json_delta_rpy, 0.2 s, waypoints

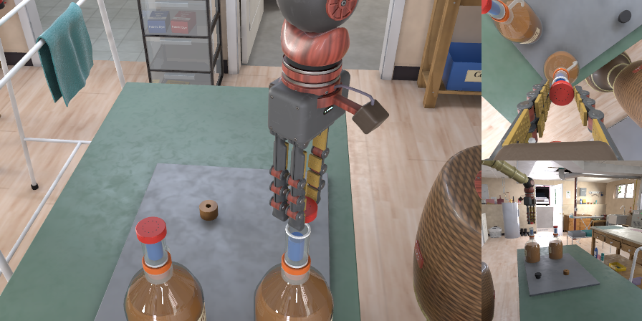R 484 281 343, 1 0 -100, -62 -78 0, 40. Camera 524 785 799, 6 -79 -61, -100 -6 -2

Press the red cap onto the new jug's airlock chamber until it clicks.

{"arm": {"position": {"x": 0.9, "y": 0.3, "z": -3.7}, "rotation": {"roll": -0.1, "pitch": 0.0, "yaw": 0.0}, "grip": 0.23}}
